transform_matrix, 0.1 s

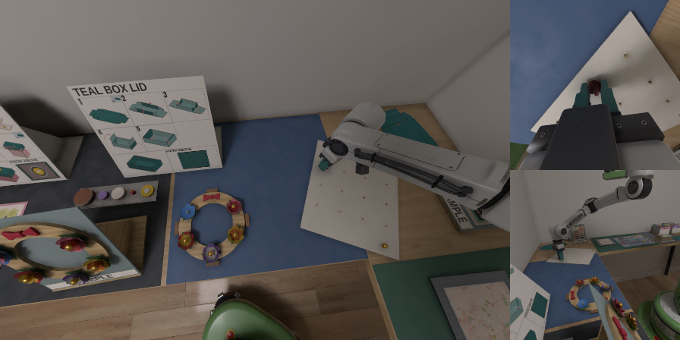R 851 128 27, -1 0 -100, 89 -46 -1, 23. Base. Head 29 66. Camera 495 224 575, 36 20 -91, 48 -88 0
matrix: 0.463 0.887 -0.006 0.851 0.887 -0.463 0.001 0.128 -0.002 -0.006 -1.000 0.027; gripper: 0.023
base: 0.000 0.000 0.000
head: 0.498 1.148

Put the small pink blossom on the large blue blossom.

matrix: 0.463 0.886 -0.005 0.849 0.886 -0.463 0.002 0.130 -0.001 -0.006 -1.000 0.041; gripper: 0.022
